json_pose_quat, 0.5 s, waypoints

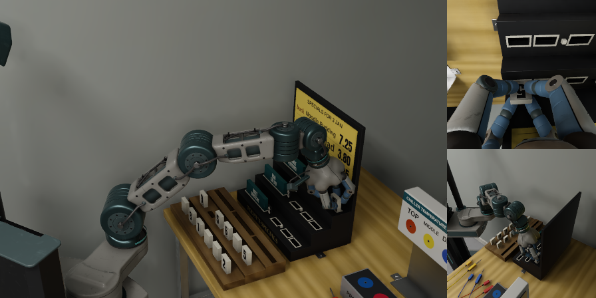R 578 -438 149, 38 -21 -90, 92 18 35, 21, tips 0 -20 157, 19 0 157, 0 21 158, -21 0 158. Base. Camera -805 -851 1101, 76 42 -49, 49 -87 0
{"arm": {"position": [0.578, -0.438, 0.149], "rotation": [0.220, 0.640, 0.735, 0.046], "gripper": 0.021, "thumb": [0.000, -0.020, 0.157], "index": [0.019, 0.000, 0.157], "middle": [0.000, 0.021, 0.158], "ring": [-0.021, 0.000, 0.158]}, "base": [0.000, 0.000, 0.000]}

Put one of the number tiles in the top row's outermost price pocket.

{"arm": {"position": [0.579, -0.438, 0.149], "rotation": [0.233, 0.637, 0.733, 0.047], "gripper": 0.038, "thumb": [0.000, -0.028, 0.157], "index": [0.029, 0.000, 0.157], "middle": [0.000, 0.028, 0.157], "ring": [-0.029, 0.000, 0.157]}}
